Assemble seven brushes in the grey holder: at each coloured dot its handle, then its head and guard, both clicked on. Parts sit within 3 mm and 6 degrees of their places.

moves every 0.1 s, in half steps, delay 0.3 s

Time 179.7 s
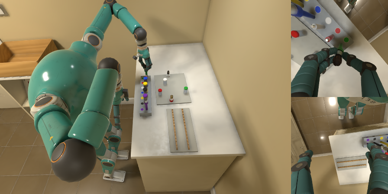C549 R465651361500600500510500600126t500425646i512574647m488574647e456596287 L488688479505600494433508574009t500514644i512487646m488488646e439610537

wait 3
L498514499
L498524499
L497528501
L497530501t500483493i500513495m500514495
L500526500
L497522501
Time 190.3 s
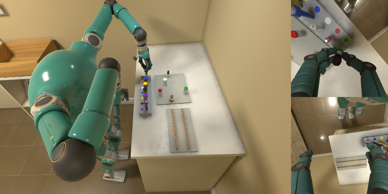C549 R465651361500600500510500600126t500425646i512574647m488574647e456596287 L488689479505600494433508574009t500513644i512486647m488487647e440610537

L500496500t500504500i500495500m500495500
L500474500t500510501i500491500m500489500
L501444503t500508501i500493500m500492500
L501414503i500496500
L505400498
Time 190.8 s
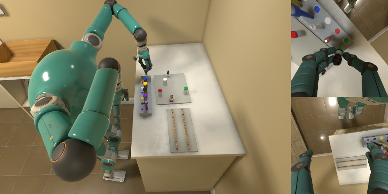C549 R465651361500600500510500600126t500425646i512574647m488574647e456596287 L488689479505600494433508574017t500517645i512482647m488484647e440610537

L531426483502500501500
L562468466e585540484
L587506454503500503500e615558471
L596528447
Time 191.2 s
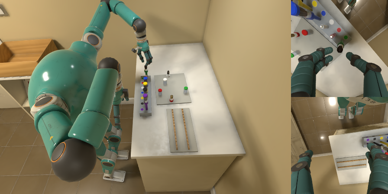C549 R465651361500600500510500600126t500425646i512574647m488574647e456596287 L489672479505600494433508574031t500525646i512476647m488476647e436605536

L595544445504500502500
L594544447504500500500
L594548447
L594548449502500501500
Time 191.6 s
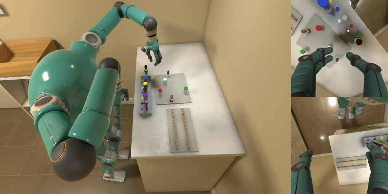C549 R466651361500600500510500600126t500425646i512574647m488574647e456596287 L505671470503600495433506574032t500525646i512476647m488476647e457616531

L594550449504500502500
L594552449
L591554450503500499500e556528413
L588554452503500499500e551524411
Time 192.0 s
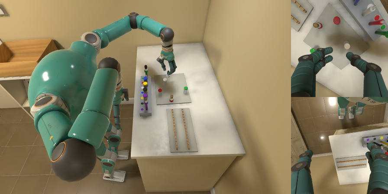C549 R465651361500600500510500600126t500425646i512574647m488574647e456596287 L525681459501600497433503574032t500525646i512476647m488476647e477628516

L568546464503500499500
L544538478
L524518490
hold
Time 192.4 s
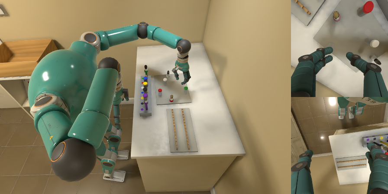C549 R465650361500600500510500600126t500425646i512574647m488574647e456596287 L543691449500600499433501574032t500525646i512476647m488476647e490634497

hold
hold
L502514501
L504526502
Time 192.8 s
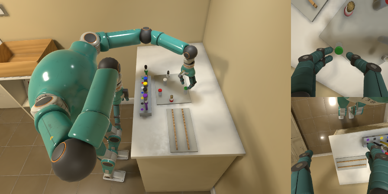C549 R465651361500600500510500600126t500425646i512574647m488574647e456596287 L551697445500600500432500574032t500525646i512476647m488476647e493637490

L502534501
L501532498
L500524500
L502512501t500495500i500505500m500505500
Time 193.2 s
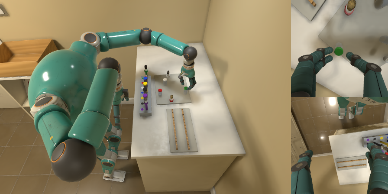C549 R465651361500600500510500600126t500425646i512574647m488574647e456596287 L551700445500600500432500574032t500525646i512476647m488476647e493639490

Lt500488500i500512500m500512500
Lt500493498i500506498m500506498
Lt500497500i500503500m500503500
Lt500495499i500505499m500504499
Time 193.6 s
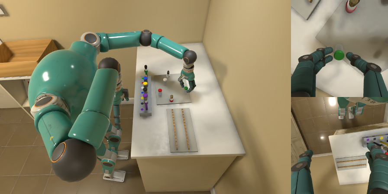C549 R465651361500600500510500600126t500425646i512574647m488574647e456596287 L552705445500600500432500574030t500524646i512477647m488477647e493641489

Lt500485494i500512496m500512496
Lt500476488i500520492m500519492
Lt500474486i500522490m500521491
L497496501
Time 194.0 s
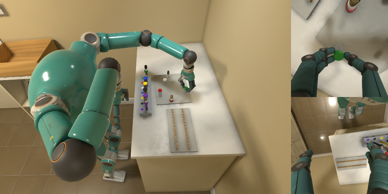C549 R465651361500600500510500600126t500425646i512574647m488574647e456596287 L552705445500600500432500574018t500518646i512482647m488483647e493641489

L485478509t500476488
L469454517
L448434530498500499500
L432422538e463456578
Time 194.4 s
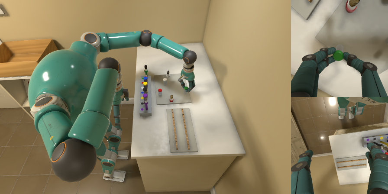C549 R465651361500600500510500600126t500425646i512574647m488574647e456596287 L552705445500600500433500574014t500515644i512483646m488485646e492641489

L420420544e455450581
L418420545498500499500
L415426546
L414426548497500501500
